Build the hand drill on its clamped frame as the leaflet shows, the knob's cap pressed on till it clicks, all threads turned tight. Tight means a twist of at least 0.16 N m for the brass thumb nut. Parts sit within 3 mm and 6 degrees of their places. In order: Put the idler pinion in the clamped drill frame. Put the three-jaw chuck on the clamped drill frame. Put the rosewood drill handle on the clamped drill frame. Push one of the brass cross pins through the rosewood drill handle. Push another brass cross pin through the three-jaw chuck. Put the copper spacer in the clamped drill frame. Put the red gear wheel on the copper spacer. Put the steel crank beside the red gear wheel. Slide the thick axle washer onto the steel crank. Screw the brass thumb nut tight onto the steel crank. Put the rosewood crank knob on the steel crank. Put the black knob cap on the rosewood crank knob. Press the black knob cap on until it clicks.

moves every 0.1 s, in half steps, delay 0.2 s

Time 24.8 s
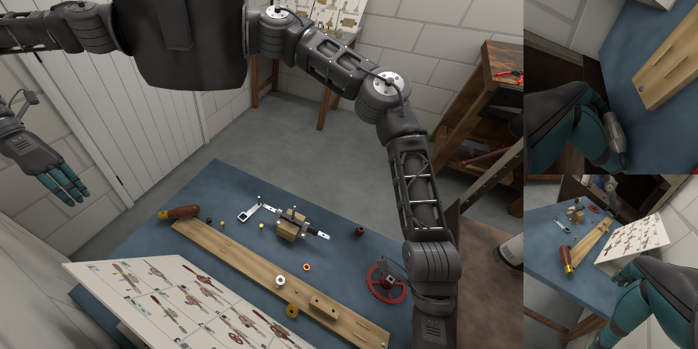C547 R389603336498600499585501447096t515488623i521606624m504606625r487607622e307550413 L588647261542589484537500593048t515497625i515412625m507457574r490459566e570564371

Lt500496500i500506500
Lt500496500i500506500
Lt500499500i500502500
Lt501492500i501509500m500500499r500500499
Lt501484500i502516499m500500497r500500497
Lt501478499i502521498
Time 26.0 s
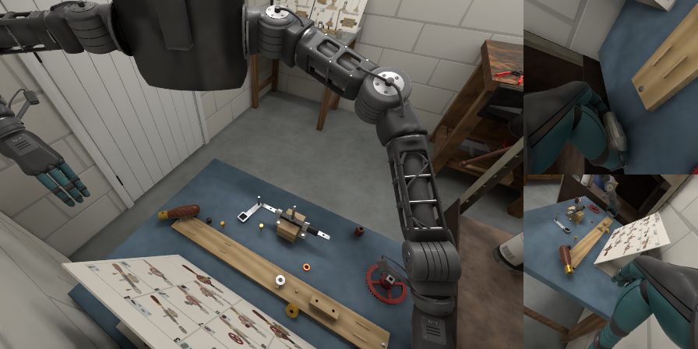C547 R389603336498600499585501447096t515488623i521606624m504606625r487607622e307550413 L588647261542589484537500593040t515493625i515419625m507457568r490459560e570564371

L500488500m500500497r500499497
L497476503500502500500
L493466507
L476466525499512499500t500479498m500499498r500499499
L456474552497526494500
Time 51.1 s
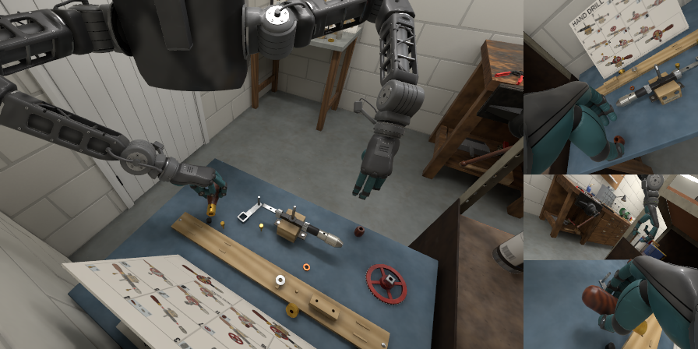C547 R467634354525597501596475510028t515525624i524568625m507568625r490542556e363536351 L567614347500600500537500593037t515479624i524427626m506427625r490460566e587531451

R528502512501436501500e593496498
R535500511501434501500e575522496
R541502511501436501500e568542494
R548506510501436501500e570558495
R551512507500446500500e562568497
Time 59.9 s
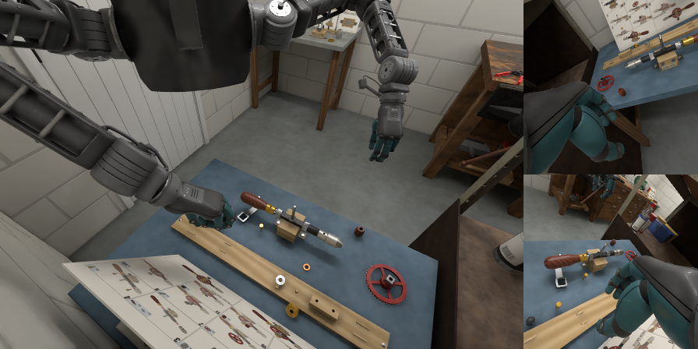C547 R474614317500600499600500506042t515518624i524576625m506576625r490540566e381513338 L586614380500600500511500599040t515482625i524424627m506430623r490460566e578532486

Lt500520497i494484496m501509469
Lm501501482
Lm500500491
hold
Lm500501498
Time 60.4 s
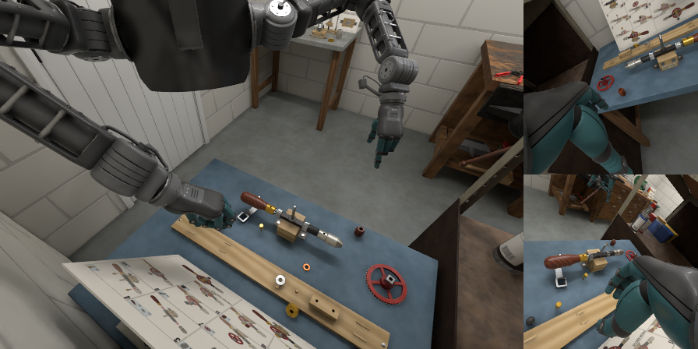C547 R474614317500600499600500506042t515518624i524576625m506576625r490540566e381513338 L586614380500600500511500599071t515512623i515395624m506456578r490460566e578532486

hold
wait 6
R485492495 L483498494t500495501i500505501
R465482492 L464496485500502500500t500490502i500511502
R441472487 L439498475500506500500t500484501i500517501
R424468483 L422500469500508500500t500487500i500514500
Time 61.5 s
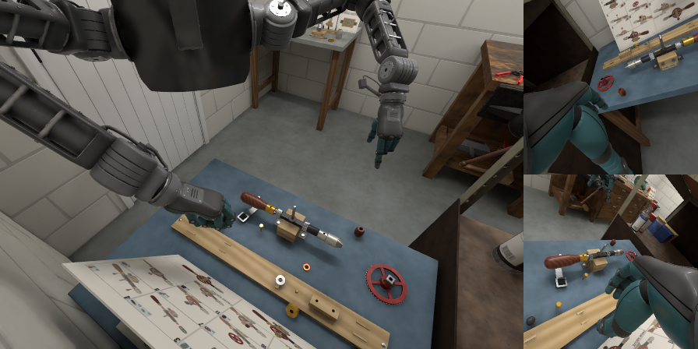C547 R473613317500600499600500506042t515518624i524576625m506576625r490540566e380513339 L586613380500600500511500599070t515511623i515396624m506457575r490460566e578531486

R416468480e406514525 L411502466500514500500t500490500i500511500
R416472480e400532525 L405506463500520500500t500488500i500513500
R430478483e416538521 L404508461500524500500t500486500i500513500
R450484487e444530516 L405510460500528500500i500512500
R475492493e470518509 L407510461500532500500t500491500i500512500
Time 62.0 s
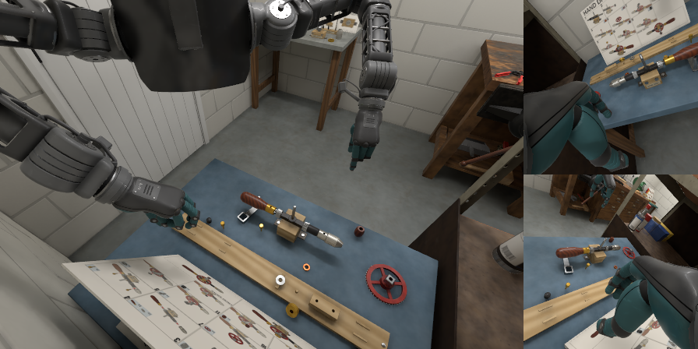C547 R453605312500600499600500506042t515518624i524576625m506576625r490540566e356517345 L563614371500600501524499597036t515490625i515420625m506457575r490460566e585535475

R492498497e491508503 L405512463500534500500t500491500i500505500
L404512461500538500500t500491500i500505500
L404516461500540500500t500498499i500505499
L404516461499540501500t501488497i502517496m500500497r500499498
L405518463499540501500t500496499i500504499m500500499r500499500
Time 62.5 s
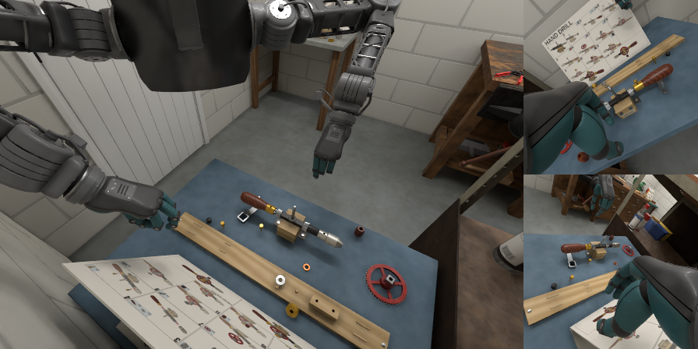C547 R448603311500600499600500506042t515518624i523576625m506576625r490540566e352519346 L538617361501600501552499585015t515474625i515432625m506457574r490460566e592548455

L405518463500540500500t501486497i502510497m500500498r500499499
L407520461500538500500t499502501i499495502m500500502r500500501e488556393
L407520461500536500500t499504502i498493502r500500501
L408522463500536500500i498491502
L406524464500532500500
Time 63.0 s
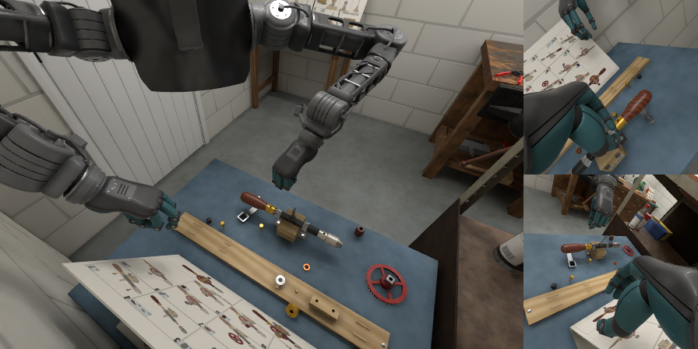C547 R448603311500600499600500506042t515518624i523576625m506576625r490540566e352519346 L516621352500600500576500565000t516464622i517444623m506457573r490459565e592561434

R499500501 L405526463499530501500
L406526464499526501500
L409530464500520500500
L413534466499514499500e442532423
L423538470499510499500e446526436
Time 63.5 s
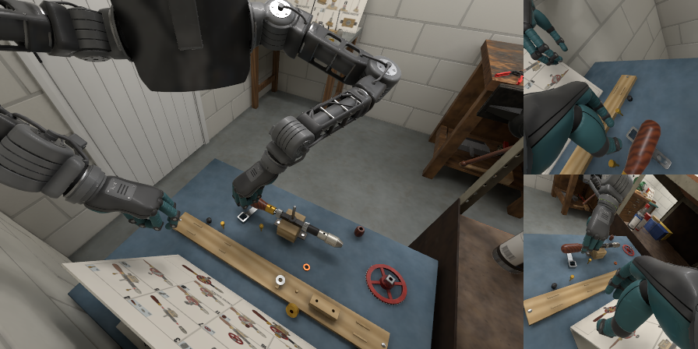C547 R448603311500600499600500506042t515518624i523576625m506576625r490540566e352519346 L490629341500600500592500538011t515472625i515435625m506457575r490459566e579576404

L448538480499506501500
L474536489
L492522497
L497508500
hold
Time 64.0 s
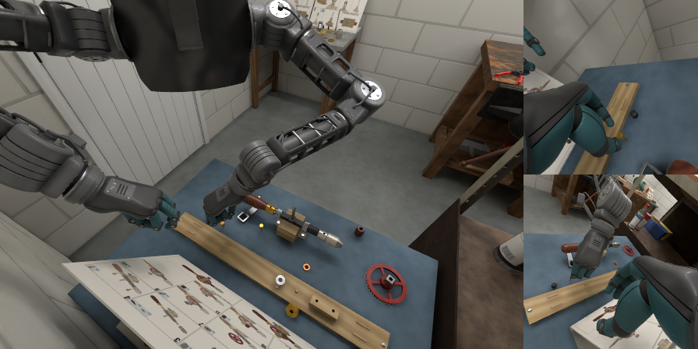C547 R448603311500600499600500506042t515518624i523576625m506576625r490540566e352519346 L476637335500600500595500532011t515472625i515435625m506457575r490459566e570581395

hold
L501512499
L500522497499500499500
L500526497
L500520500
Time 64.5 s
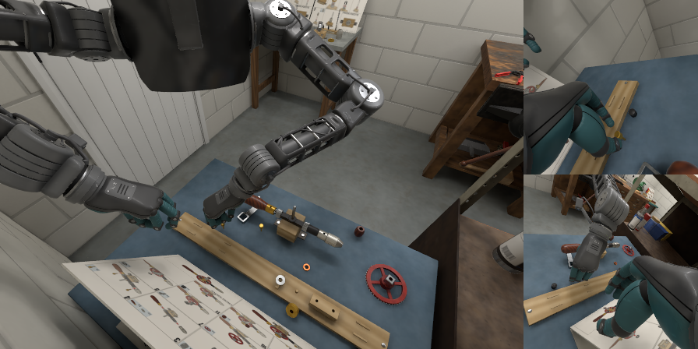C547 R448603311500600499600500506042t515518624i524576625m506576625r490540566e352519346 L476640335500600500595500532011t515472625i515435625m506457575r490459566e570582395

L500512500
hold
hold
Lt500493500i500503501
hold
Lt500493499i500505500
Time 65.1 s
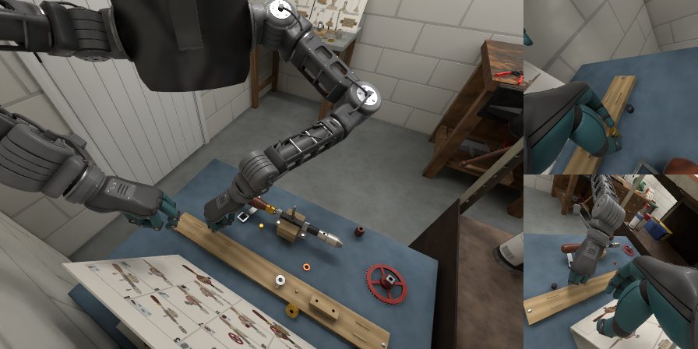C547 R448603311500600499600500506042t515518624i524576625m506576625r490540566e352519346 L475643335501600499595500532010t515471625i515435625m506457575r490459566e569583395

Lt500494500i501507500
Lt500495500i501507500
Lt500499499i500502499
Lt501495497i501506497m500500498r500500499
Lt501492497i501508497m500500497r500500497
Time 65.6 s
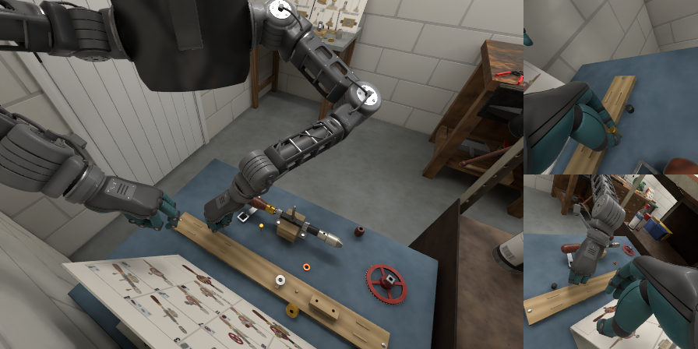C547 R448603311500600499600500506042t515518624i523576625m506576625r490540566e352519346 L475643335501600499595500532000t515464625i516441627m506457575r490459566e569583395

hold
Lt501492498m500500497r500500497
Lm500500497r500500497
Lm500500497
Lm500500497r500500497
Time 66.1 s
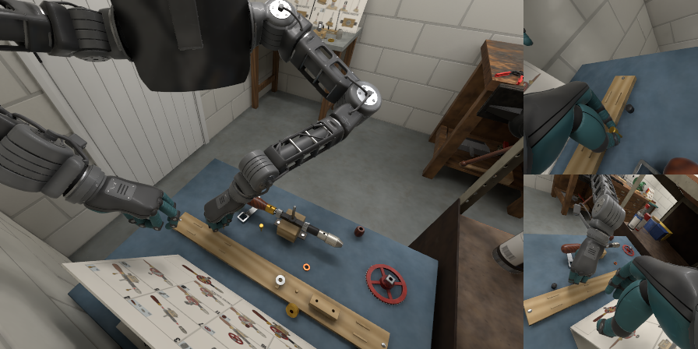C547 R448603311500600499600500506042t515518624i524576625m506576625r490540566e352519346 L475643335501600499595500532000t515464624i516441626m506456571r490459562e569583395

L501496501
L507480502500498500500m500500497r500499497
L517462503500496500500
L545452510500488500500m500500497
L572450518501478501500r500499499
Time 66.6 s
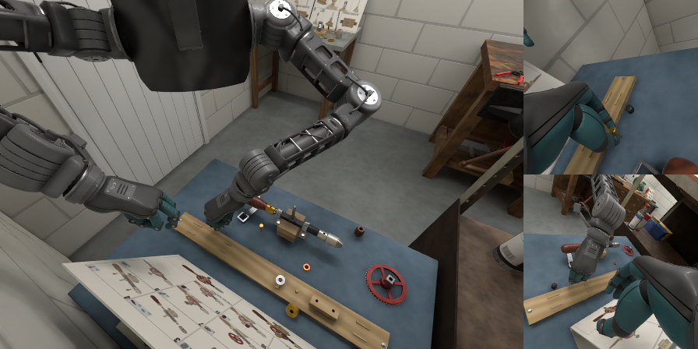C547 R448603311500600499600500506042t515518624i523576625m506576625r490540566e352519346 L476642335501600499594500533000t515464624i516441626m506456567r490459559e570583395

L593452523501468501500
L598456526501464501500m500499498
L598460526501466501500e555450585
L591468525501472501500
L570484517500484500500
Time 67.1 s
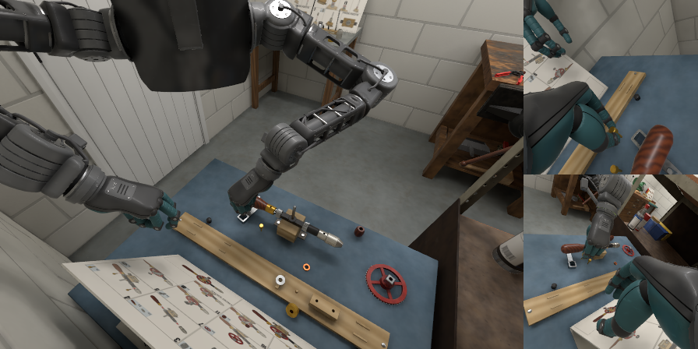C547 R448603311500600499600500506042t515518624i524576625m506576625r490540566e352519346 L494629340500600499585500552000t515464624i516441626m506456564r490457557e583575410

L545500510501494499500
L520506504
hold
hold
L500500500
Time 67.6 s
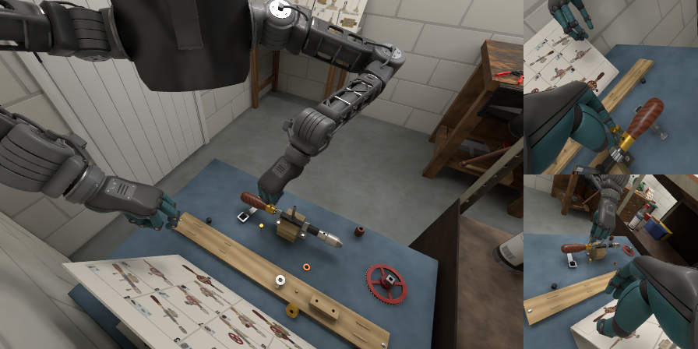C547 R448603311500600499600500506042t515518624i524576625m506576625r490540566e352519346 L510626344500600500578500563000t515464624i516441626m507455563r490457557e589567424

hold
L501500501
L501502501499500501500
L501506501
L501510501
L501512499
L500512500
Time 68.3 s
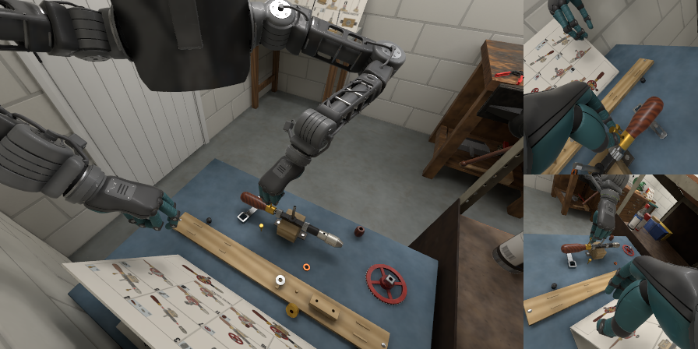C547 R448603311500600499600500506042t515518624i524576625m506576625r490540566e352519346 L510627344499600500578501563000t515464624i516441626m507455563r490457557e589567424

L500508500
hold
hold
hold
L499498501
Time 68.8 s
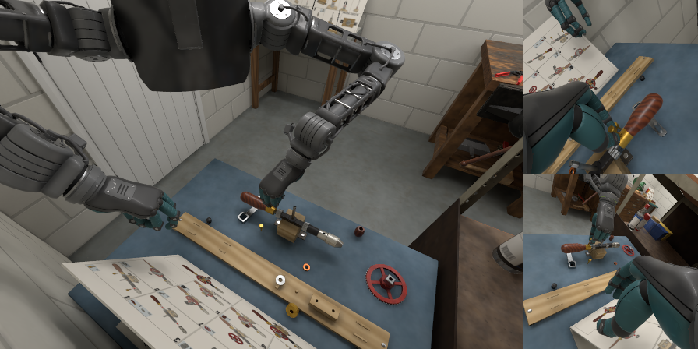C547 R448603311500600499600500506042t515518624i524576625m506576625r490540566e352519346 L510628344499600499578501563000t515463624i516441626m507455563r490457557e589568424

L499492501
L500488500
L501488499
hold
hold
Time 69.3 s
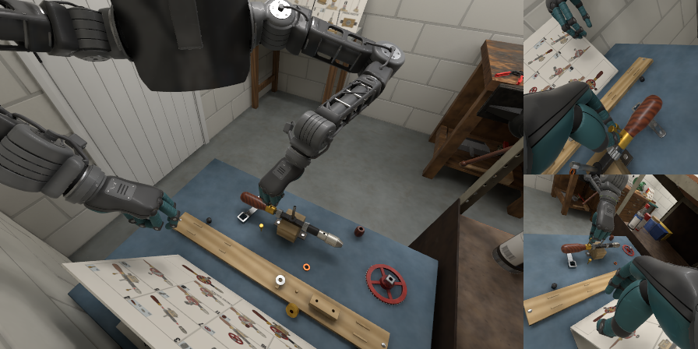C547 R448603311500600499600500506042t515518624i524576625m506576625r490540566e352519346 L510627344499600500578501563000t515463624i516442626m507455563r490457557e589567424

hold
L500500500494500500500
L501502501490500501500
L501506501490500501500
L500510503
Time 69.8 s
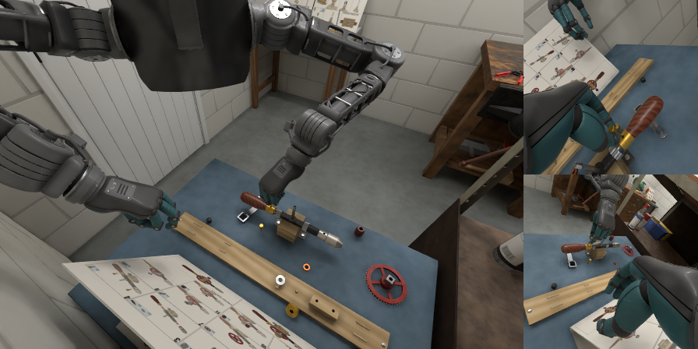C547 R448603311500600499600500506042t515518624i524576625m506576625r490540566e352519346 L510626344499600497578502563000t515463624i516442626m507455563r490457557e590567426

L499512501
L500510500
L501506499
hold
hold
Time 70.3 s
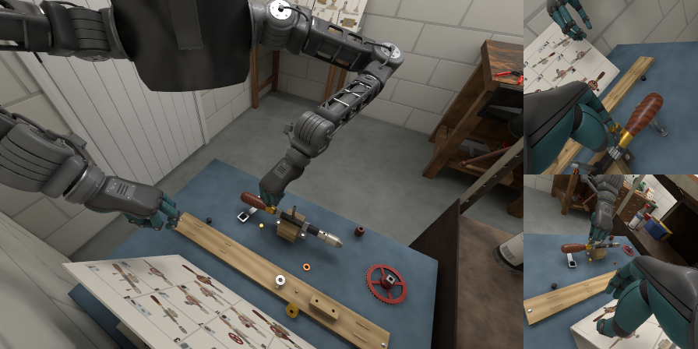C547 R448603311500600499600500506042t515518624i523576625m506576625r490540566e352519346 L510629344499600494578505563000t515463624i516441626m507455563r490457557e590568426

hold
L499512501
L499524501500500497500
L499526501
L500518500
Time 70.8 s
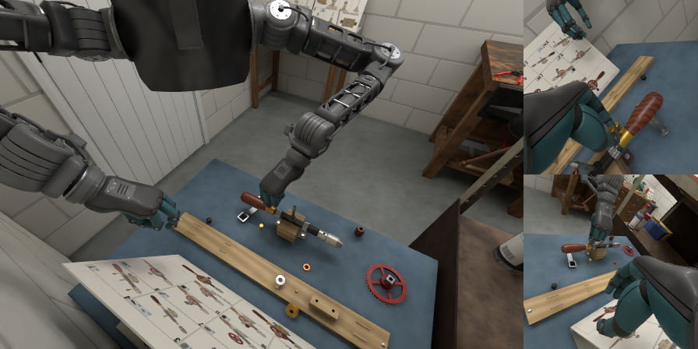C547 R448603311500600499600500506042t515518624i524576625m506576625r490540566e352519346 L510630344499600494578505563000t515463624i516441626m507455563r490457557e590568426

L500508500
hold
hold
L500502500t501496499i501504499
Lt500499500i500500501
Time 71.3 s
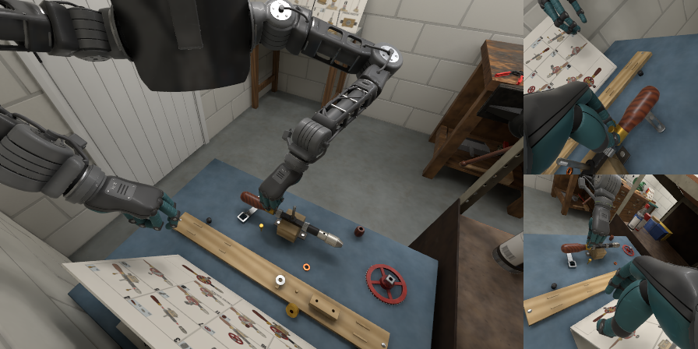C547 R448603311500600499600500506042t515518624i523576625m506576625r490540566e352519346 L510633344500600494578504563000t515463624i516441626m507455563r490457557e589569426

Lt500502500i500498500
Lt500504500i499496500
Lt500507500i499494499m500500502r500501502
Lt500508500i499494499m500500504r500501505
Lt500507500i500497499m500500505r500502506
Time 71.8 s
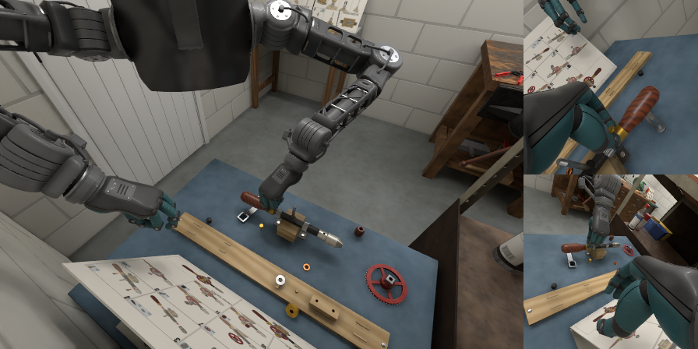C547 R448603311500600499600500506042t515518624i523576625m506576625r490540566e352519346 L510633344500600494578504563003t515465624i516439626m507455563r490457557e589569426

Lt500502500m500501507r500501506
Lt500499500i500501500r500501504
Lm500500503r500500503
Lm500500502
Lm500500502r500500501
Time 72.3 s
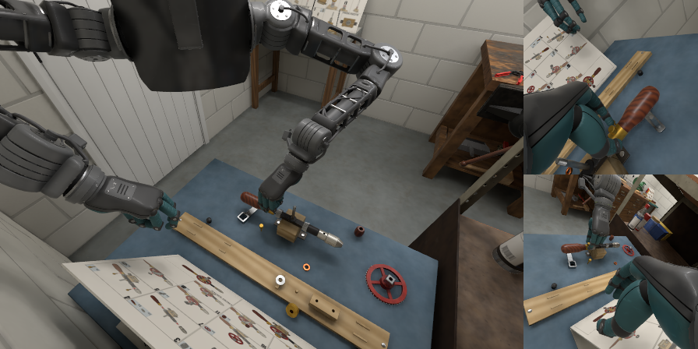C547 R448603311500600499600500506042t515518624i523576625m506576625r490540566e352519346 L510634344500600494578504563012t515472624i515434625m507456571r490460564e589569426

hold
L500492500m499500502
L499476501
L497456497500504500500
L492440488503512500500
L481454471506524500500
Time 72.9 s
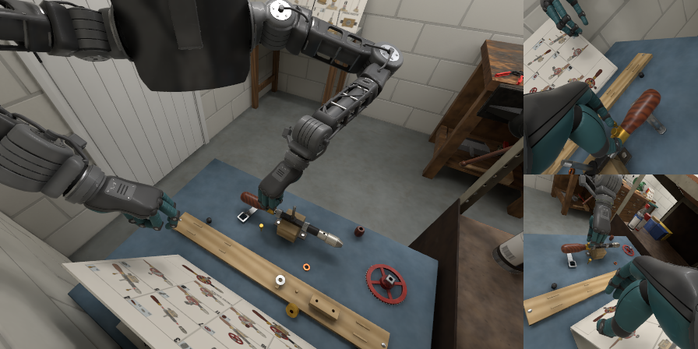C547 R448603311500600499600500506042t515518624i524576625m506576625r490540566e352519346 L510629344500600494578504562011t515471624i515435625m506456574r490460566e590568426

L469492452507538499500
L466536449507540499500e465528418
L473562462506536500500
L487566480504524499500
L496556493501512499500
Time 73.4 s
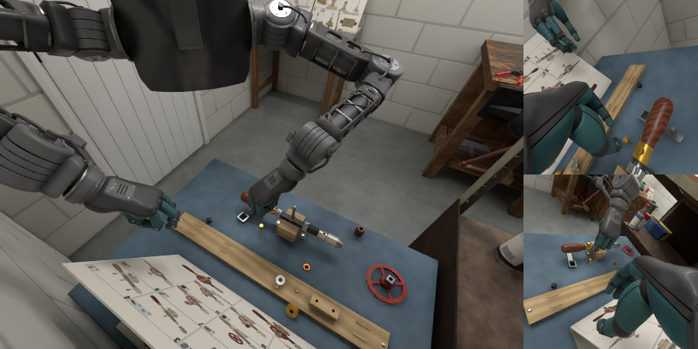C547 R448603310500600499600500506042t515518624i524576625m506576625r490540566e352519346 L504630334499600499593501537011t515471624i515435625m506456574r490460566e583572410

L500536497
L500516500
L500504500500500500500
hold
hold
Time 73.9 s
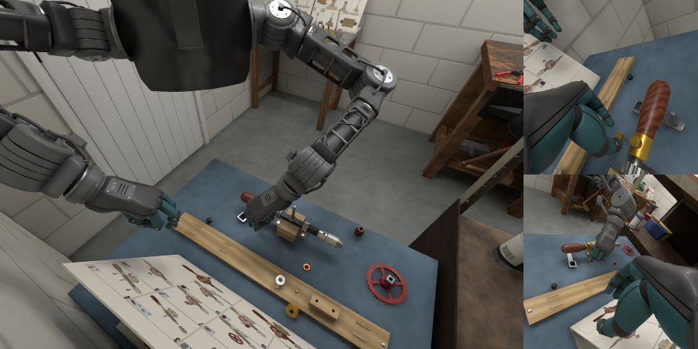C547 R448603311500600499600500506042t515518624i524576625m506576625r490540566e352519346 L503638333500600500595500532011t515471624i515435625m506456574r490460566e581576408

L501510499
L503522500
L501526501
L500522500
hold
L500504500
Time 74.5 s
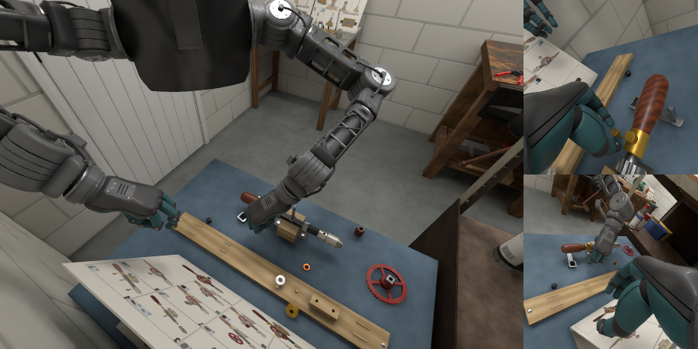C547 R448603311500600499600500506042t515518624i524576625m506576625r490540566e352519346 L503643333500600500595500532011t515471624i515435625m506456574r490460566e580578408

hold
Lt500495500i500505500
hold
Lt500495500
Lt500496500i501505500
Lt500496500i501505500
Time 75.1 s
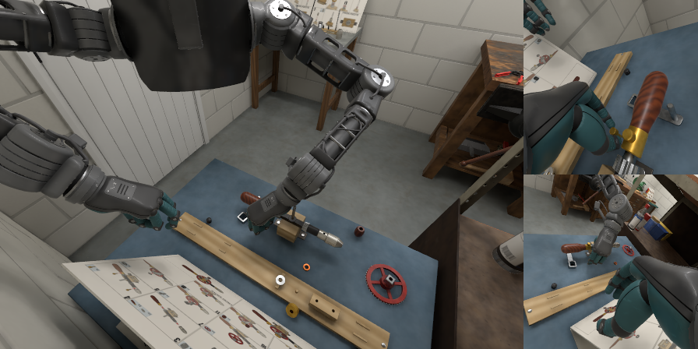C547 R448603311500600499600500506042t515518624i524576625m506576625r490540566e352519346 L503643333500600500595500532004t515467624i515439625m506456574r490460566e580578408

Lt500496500i501505500
Lt500497499i500503499
Lt501493497i501507497m500500497r500500498
Lt501492497r500500497
Lt500491497i501508497
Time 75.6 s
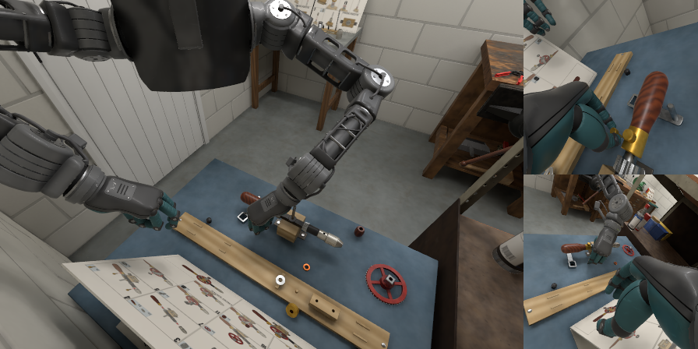C547 R448603311500600499600500506042t515518624i523576625m506576625r490540566e352519346 L503643333500600500595500532001t515465625i516442626m506456574r490460566e580578408

Li501508498m501500497r500500497
Lm501500497r500500497
Lm500500497
L500490500t501492498m500500497r500500497
L500470500
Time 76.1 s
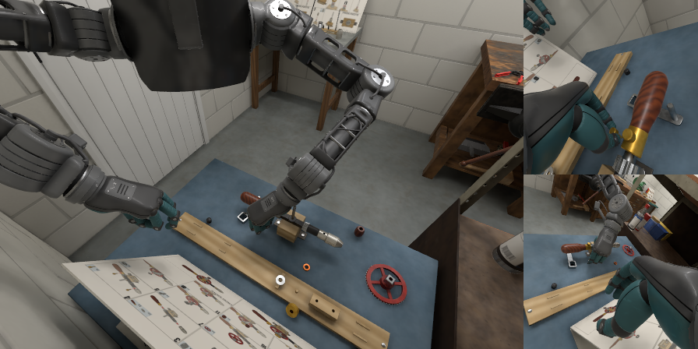C547 R448603311500600499600500506042t515518624i523576625m506576625r490540566e352519346 L503643333500600500595500532000t515464624i516442626m507456569r490460561e580578408

L506440497500494500500m500500497r500499497
L514416498500484500500
L529402493500472500500m500500497e528452521
L547404489500462500500r500499499
L569416483500456500500
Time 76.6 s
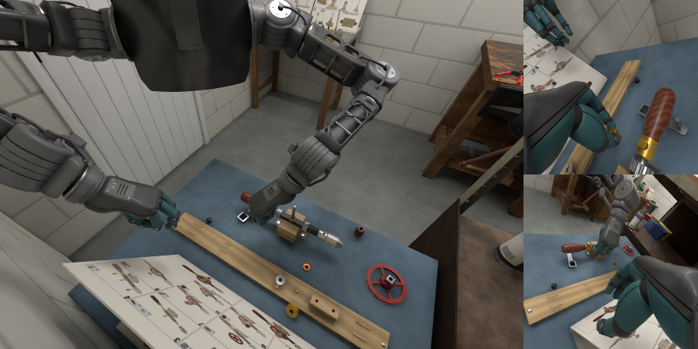C547 R448603311500600499600500506042t515518624i524576625m506576625r490540566e352519346 L506627333500600500591500542000t515464624i516442626m506456565r490459557e584571410

L587440479500452500500
L598468477501450501500
L604494474501452501500
L604520474500458500500
L596542477501468499500
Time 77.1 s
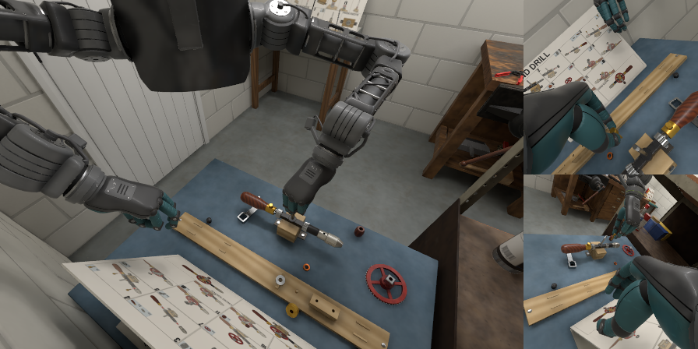C547 R448603311500600499600500506042t515518624i523576625m506576625r490540566e352519346 L528614327500600500565500576000t515464624i516442626m507456564r490458557e590563422

L571552483501480499500
L541552489499490499500
L517540495
L504520499
L500504500500500500500
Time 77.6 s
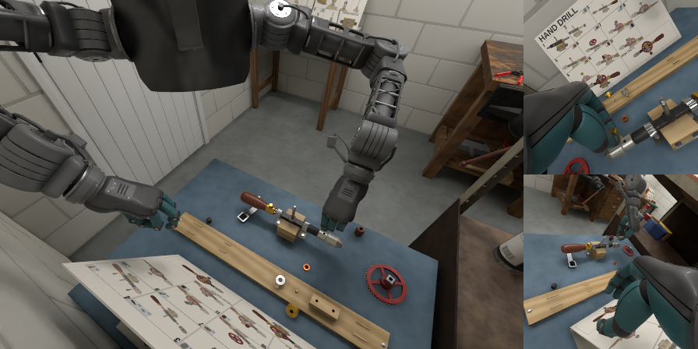C547 R448603311500600499600500506042t515518624i523576625m506576625r490540566e352519346 L544625323500600501551499586000t515464624i516442626m507456564r490458557e590564425

hold
hold
L500500500503500500500
L501502499504500502500
L501506499
L500510500e499496493
